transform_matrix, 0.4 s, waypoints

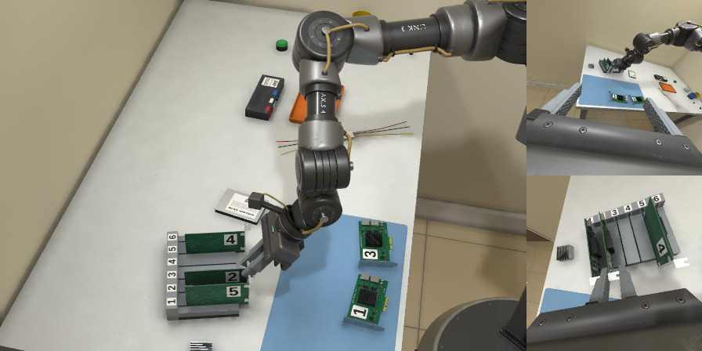R 643 -372 78, 52 -32 -79, -60 -80 -7, 17. L 487 103 318, 33 -88 -35, -91 -39 13, 110. Camera 1195 283 1178, -47 -53 -71, -75 66 1
right matrix: 0.610 -0.600 0.517 0.643 -0.512 -0.797 -0.320 -0.372 0.604 -0.070 -0.794 0.078; gripper: 0.017
left matrix: 0.253 -0.910 0.329 0.487 -0.272 -0.393 -0.878 0.103 0.928 0.133 -0.347 0.318; gripper: 0.110

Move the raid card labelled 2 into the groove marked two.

right matrix: 0.609 -0.600 0.518 0.643 -0.512 -0.797 -0.321 -0.372 0.606 -0.070 -0.793 0.075; gripper: 0.009
left matrix: 0.253 -0.910 0.329 0.487 -0.272 -0.393 -0.878 0.103 0.929 0.132 -0.347 0.318
